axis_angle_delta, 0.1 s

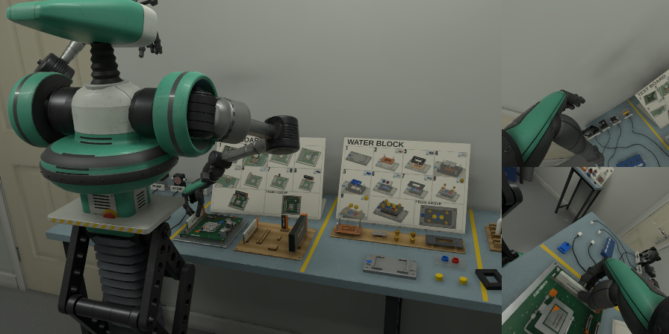R 381 5 67, 0 -1 -100, -7 100 -1, 2, tips 15 39 125, 24 56 125, 5 54 125, -10 43 56, -22 42 51. L 531 199 601, 0 0 -100, -100 0 0, 96, tips 15 12 123, 21 -106 124, 4 -106 125, -13 -107 122, -28 -104 102. Base. Camera -898 -684 735, 88 33 -33, 33 -94 -5

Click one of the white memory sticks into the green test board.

right position: 0.1 -0.1 -0.3; rotation: 0.17 -0.10 -0.98 2.5; gripper: 0.0; thumb: 0.1 3.1 -1.4; index: -0.3 -1.3 -0.5; middle: 0.0 -1.5 -0.8; ring: 0.0 0.0 0.1; little: 0.0 0.0 0.1
left position: 0.1 0.0 0.0
base: 0.0 0.0 0.0
